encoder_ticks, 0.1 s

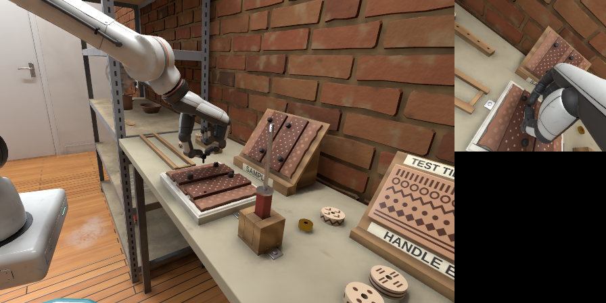R joints 9 -9 127 21 31 -49, 563 -6 77, 5 1 -100, 98 18 5, 0, tips 24 51 155, 26 80 157, 9 63 92, -14 60 82, -31 59 75. Torso joints 392. Base. Camera 362 -615 324, 38 86 -34, 92 -39 5
2147,1949,3489,2286,2395,1496,0,24,51,155,26,80,157,9,63,92,-14,60,82,-31,59,75,392,0,0,2048

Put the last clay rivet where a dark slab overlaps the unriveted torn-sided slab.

2244,1946,3490,2341,2453,1342,0,24,54,153,26,76,155,9,64,92,-15,60,83,-30,59,75,392,0,0,2048
